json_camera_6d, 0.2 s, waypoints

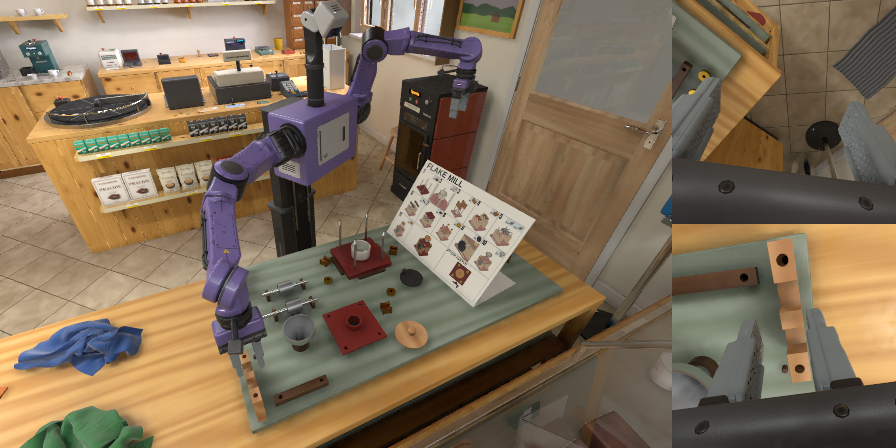R -186 299 737, 10 89 44, -90 27 -35, 36. L 473 -438 1332, 1 81 59, 58 -49 66, 94. Base. Camera 816, -1 -81 -59
{"right": {"position": [-0.186, 0.299, 0.737], "rotation": [0.434, 0.357, -0.827, -0.895, 0.273, -0.353], "gripper": 0.036}, "left": {"position": [0.473, -0.438, 1.332], "rotation": [-0.817, -0.336, 0.468, 0.576, -0.487, 0.657], "gripper": 0.094}, "base": [0.000, 0.000, 0.000]}

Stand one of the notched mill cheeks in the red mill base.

{"right": {"position": [-0.187, 0.303, 0.733], "rotation": [0.427, 0.347, -0.835, -0.899, 0.263, -0.351], "gripper": 0.036}, "left": {"position": [0.473, -0.438, 1.332], "rotation": [-0.817, -0.336, 0.468, 0.577, -0.486, 0.657], "gripper": 0.094}, "base": [0.000, 0.000, 0.000]}
